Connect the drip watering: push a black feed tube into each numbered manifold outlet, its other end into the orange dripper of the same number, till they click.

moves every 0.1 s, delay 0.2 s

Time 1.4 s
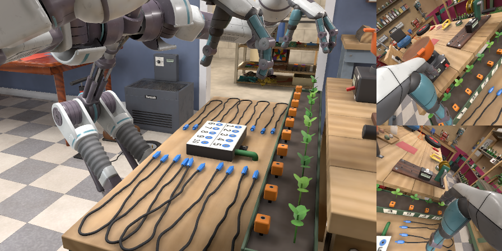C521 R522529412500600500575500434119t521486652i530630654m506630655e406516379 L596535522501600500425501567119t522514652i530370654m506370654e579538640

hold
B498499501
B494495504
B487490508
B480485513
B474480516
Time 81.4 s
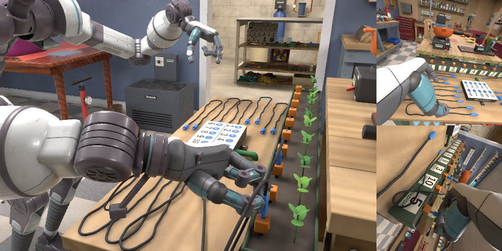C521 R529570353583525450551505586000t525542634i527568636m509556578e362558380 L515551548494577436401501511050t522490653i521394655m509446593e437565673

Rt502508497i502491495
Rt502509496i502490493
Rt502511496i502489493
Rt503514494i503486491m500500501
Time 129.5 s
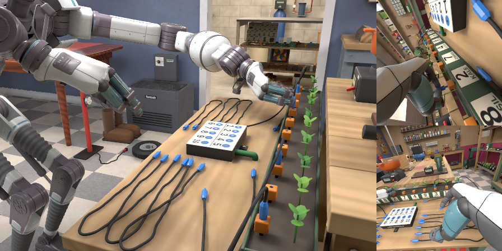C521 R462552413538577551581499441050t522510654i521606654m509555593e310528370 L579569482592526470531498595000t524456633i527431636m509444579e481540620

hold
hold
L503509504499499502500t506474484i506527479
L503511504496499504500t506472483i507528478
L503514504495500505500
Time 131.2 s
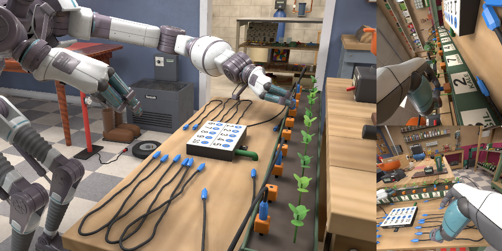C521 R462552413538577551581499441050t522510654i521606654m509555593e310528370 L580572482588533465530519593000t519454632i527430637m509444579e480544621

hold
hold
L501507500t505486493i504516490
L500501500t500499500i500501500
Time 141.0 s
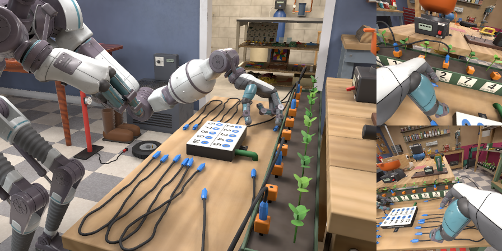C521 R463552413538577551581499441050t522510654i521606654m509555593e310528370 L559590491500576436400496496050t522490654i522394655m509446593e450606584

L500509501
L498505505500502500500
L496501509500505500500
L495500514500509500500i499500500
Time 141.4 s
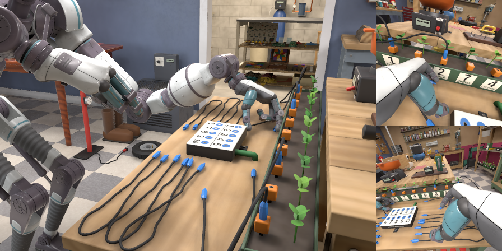C521 R463552413538577551581499441050t522510654i521606654m509555593e310528370 L559594490500576436400496496050t522490654i522394655m509446593e449607583

L495500517500512501500
L494501519500514501500
L494501519500516501500
L494501519500518501500
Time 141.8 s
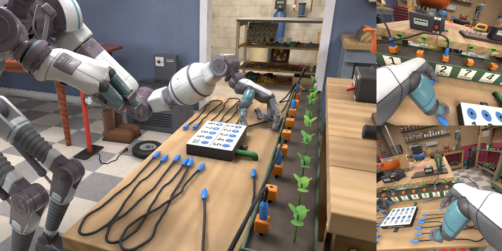C521 R463552413538577551581499441050t522510654i521606654m509555593e310528370 L557594495492577436400496507050t521490654i522394655m509446593e449606589

L494501518500519501500
L494501518500519501500
L494501518500518501500
L494501517500518501500i499502500
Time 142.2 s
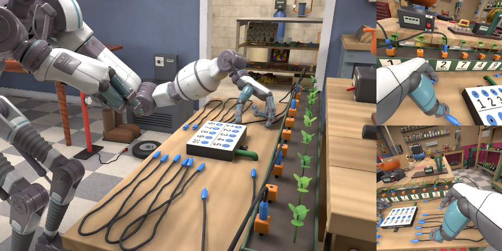C521 R463552413538577551581499441050t522510654i521606654m509555593e310528370 L553594503477577440405496532051t522490654i522393655m509446593e452603597

L496500517500518501500
L502500515500516501500t499500499
L509501511500514501500
L513500507500511501500
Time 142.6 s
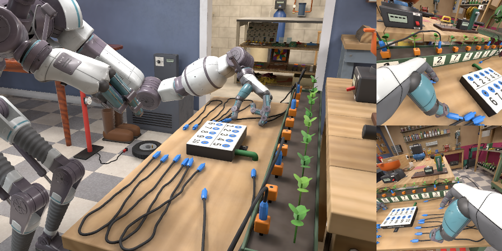C521 R463552413538577551581499441050t522510654i521606654m509555593e310528370 L550594511462577449417496556050t522490654i521394655m509446593e457598602

L514500504500508501500
L509500501500504500500i499500499
hold
L500500500i500499500
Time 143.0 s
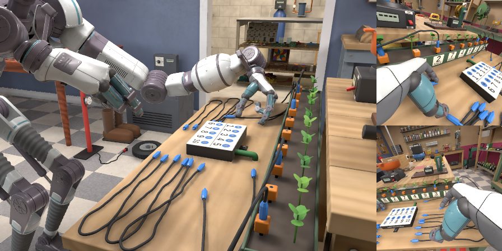C521 R463552413538577551581499441050t522510654i521606654m509555593e310528370 L554594514453576456428496569050t521490653i521395655m509446593e464590599

hold
hold
hold
L503502498500496500500t501498499i501503498
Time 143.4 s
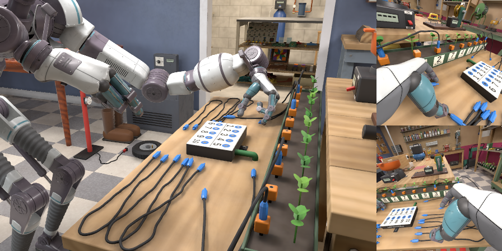C521 R463552413538577551581499441050t522510654i521606654m509555593e310528370 L555594515453576456429496570050t521490653i521394654m509446593e464589599

L506504497499492499500t501494494i501506493
L505505497499490499500t503489486i502508488
L504506497500489499500t502489482i502508484
L504506497500489499500t501492487i502508488
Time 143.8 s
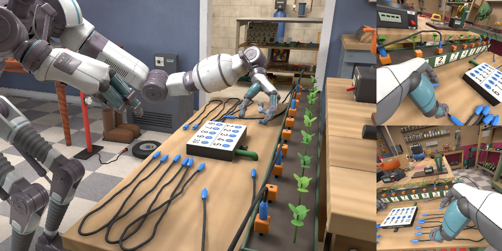C521 R463552413538577551581499441050t522510654i521606654m509555593e310528370 L557595514456576453425497566045t522487651i522399652m509446593e463590599

L504505497499489499500t500492494i502509494
L503504498499489499500i501505499
L503503499500489499500t500497500i500503500
L503502500500489499500t500496500i500504500
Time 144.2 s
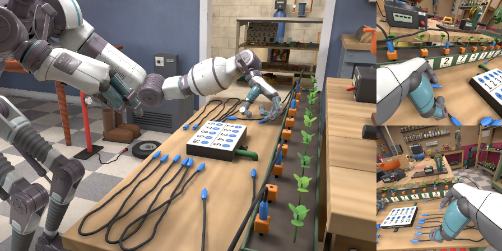C521 R463552413538577551581499441050t522510654i521606654m509555593e310528370 L559597512465576446415498553026t524474634i525411635m509446593e459595600

L504502500499489499500t501502499i501504499m500500499
L506503499499490498500t501497499i502508498m500500497
L508503499500491498500t501492497i502511496m500501496
L505503499500494499500t501488497i502512496m500500496
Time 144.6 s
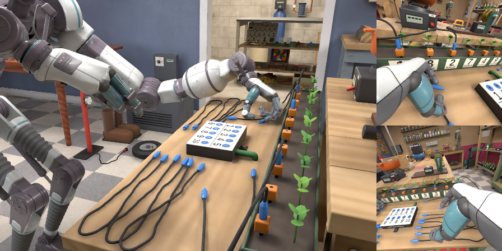C521 R463552413538577551581499441050t522510654i521606654m509555593e310528370 L561598512475576440408499538019t524470633i525416635m509446593e455600601

L502505500t499500501i498494502m500500503
hold
Lt498506503i498490503
Lt498505502i500497501
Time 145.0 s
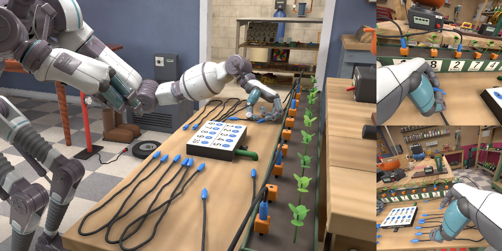C521 R463552413538577551581499441050t522510654i521606654m509555593e310528370 L563599511481576438405501530007t526463631i527425632m509446589e453602601

L499503500t498505502m499500501
hold
Lt498503501m500499501
hold
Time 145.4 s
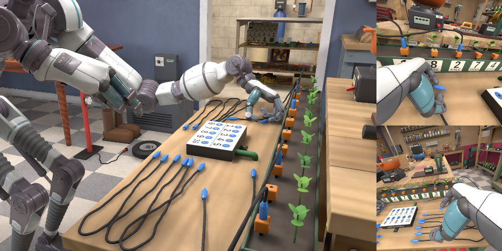C521 R463552413538577551581499441050t522510654i521606654m509555593e310528370 L563599511481576438404501530016t525467634i526416635m509446593e453602600

Lt497502500
hold
L500503500500496500500t499498500i500504500m500500499
L502502499500490500500t499496500i500505500
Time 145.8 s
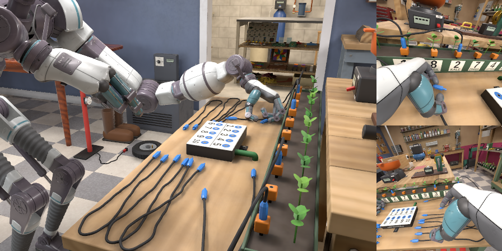C521 R463552413538577551581499441050t522510654i521606654m509555593e310528370 L563599511481577438404501530017t525468634i526416635m509445594e453602600

L503501498500485499500i500505500
L503501497500483499500t500495499i501505500
L502501497500486499500i501505500
L501503498t500497499i501505500
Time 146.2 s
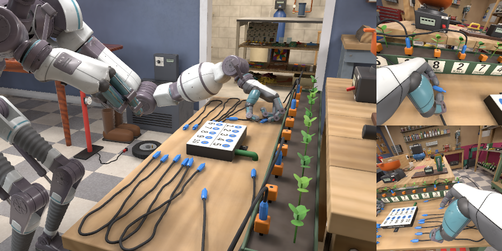C521 R463552413538577551581499441050t522510654i521606654m509555593e310528370 L565599511489577437401500517013t524466634i526420636m509445593e451604600

L501504500500498500500t500497500i500505500
Lt500497500i500505500
Lt500500499i500501499
L500503499t500495497i501505497m500500499
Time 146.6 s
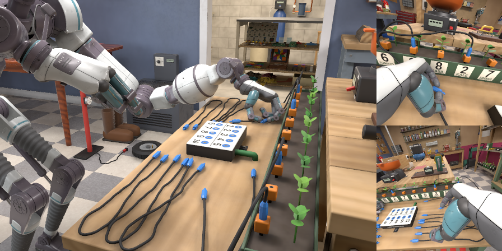C521 R462552413538577551581499441050t522510654i521606654m509555593e310528370 L565599511498577436400501505007t525463634i527426636m509445593e448607598

Lt500490496i502509496m500501496
Lt500487495i502512495
L500501500m500500496
L500499500t500489496i501508496m500500496
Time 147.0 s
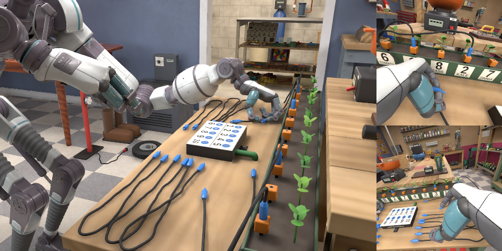C521 R463552413538577551581499441050t522510654i521606654m509555593e310528370 L565599511498577436400501504003t525462633i528430634m509446591e448607598

L501496500m500500496
L500493500t501489496i502509496m500500496
L500490500t500492497i501507497m500500496
L500489499t500495498i501504499m500500496
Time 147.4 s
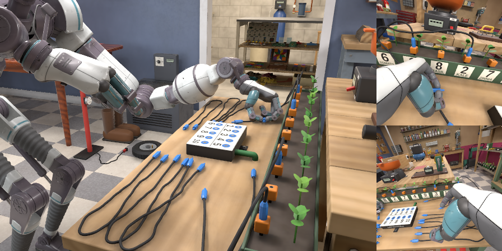C521 R463552413538577551581499441050t522510654i521606654m509555593e310528370 L566599511497577436400500504000t524459633i528432634m509446585e448607598

L500488499m500500496
L500489500m500499497
L500491501
hold
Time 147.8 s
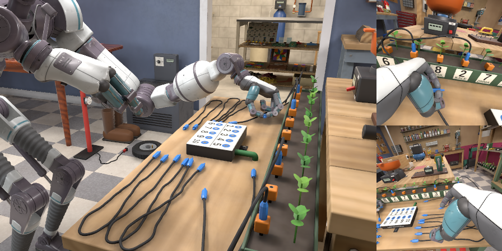C521 R463552413538577551581499441050t522510654i521606654m509555593e310528370 L565594511498577436400501504000t524459633i528432635m509446580e450605598

hold
hold
L500506500
L500512500
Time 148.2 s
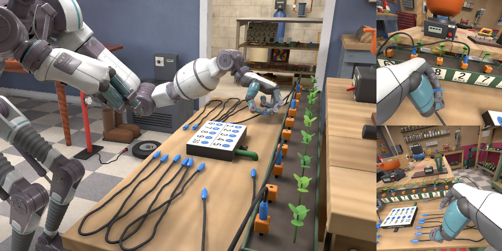C521 R463552413538577551581499441050t522510654i521606654m509555593e310528370 L565592511498577436400501504000t524459633i528432635m509445579e451604598

L500514500
L500512500
L500508499
L500505499
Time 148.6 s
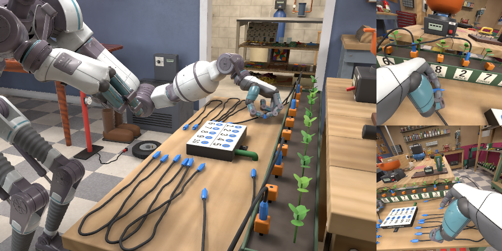C521 R463552413538577551581499441050t522510654i521606654m509555593e310528370 L566596511497577436400501505000t524459633i528432635m509445579e449606598

hold
L500501500
Lt501494498i501506498m500499500
hold
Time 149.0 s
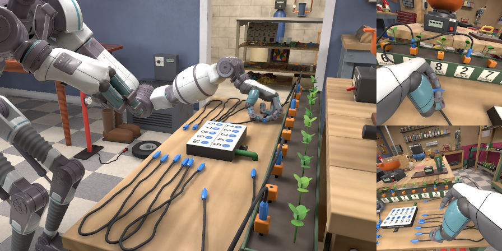C521 R463552413538577551581499441050t522510654i521606654m509555593e310528370 L566598511498577436400501505000t524459633i528432635m509445579e449606598

Li500505497
Lt500498498i499500498m500501503
L500499500t500504499i498491499m500502509
Lt500508502i498485500m500500510
L500498500t500509501i498486500m500500508
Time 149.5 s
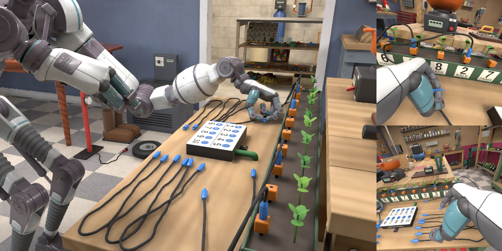C521 R463552413538577551581499441050t522510654i521606654m509555593e310528370 L566598511498577436400501505000t524459633i527431635m509445581e449606598

L500495500t500505500m500500506
L500491500i500498500
L500487500
L500485500
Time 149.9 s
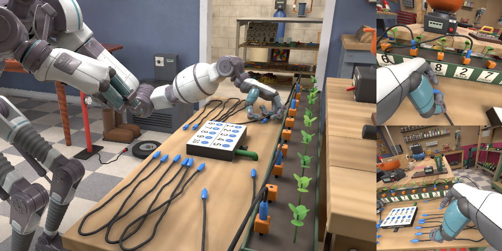C521 R463552413538577551581499441050t522510654i521606654m509555593e310528370 L566597511498577436400501504016t524467633i525416635m509446592e449606598

L500489500
hold
hold
hold
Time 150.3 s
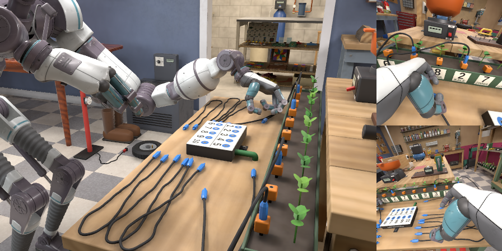C521 R463552413538577551581499441050t522510654i521606654m509555593e310528370 L565592511498577436400501504016t524467633i526416635m509446593e451604597

L497489504t500504500i499496500
L493479508500501500500t500507501i499493500
L492482510500506501500t500510503i499491503
L493493510500512502500t498510508i498490508
L495499510501516503500t497510513i497490513
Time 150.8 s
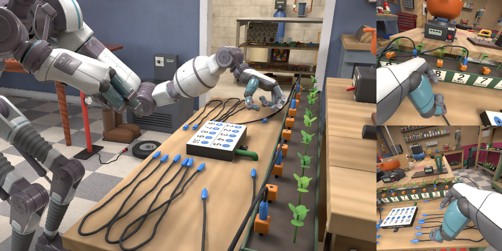C521 R463552413538577551581499441050t522510654i521606654m509555593e310528370 L564587512497577436400501505021t524471633i525413635m509446593e451604599

L496501509501516504500t498508514i497490515
L495506508500512503500t501508511i499493510
L494509508499507502500i500496504
L495508506500503501500t501502502
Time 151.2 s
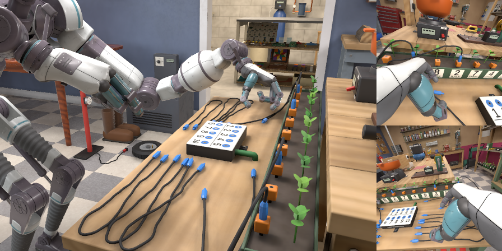C521 R463552413538577551581499441050t522510654i521606654m509555593e310528370 L561586516482577439403497525042t521484647i522398650m509446593e455599603

Lt499502500
hold
Lt499502500
L500500498
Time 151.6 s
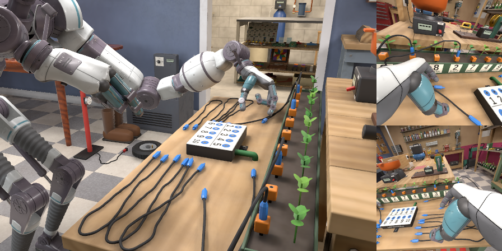C521 R463552413538577551581499441050t522510654i521606654m509555593e310528370 L559589519477577440405495531048t523489653i521394654m509446593e455599605

L497502492
L495505486
L495509488
L497510493
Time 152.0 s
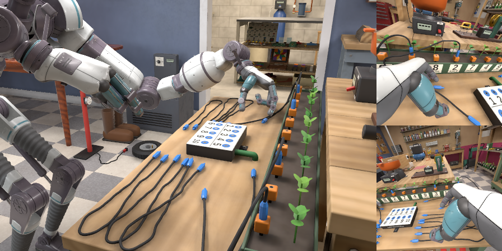C521 R463552413538577551581499441050t522510654i521606654m509555593e310528370 L558589517477577440405495531050t521491653i521394654m509446593e455599604

L499510498
L500509500
L502505504500502499500
L504502507500504499500
